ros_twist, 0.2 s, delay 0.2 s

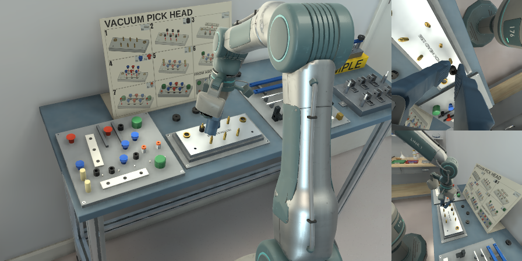R 497 -123 75, -14 16 -98, -65 73 21, 15. Camera -151 403 824, 60 -44 -67, -51 -86 11

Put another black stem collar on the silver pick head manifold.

twist: {linear: {x: -0.003, y: -0.001, z: -0.013}, angular: {x: 0.00, y: 0.00, z: 0.00}}
gripper: {position: 0.010}
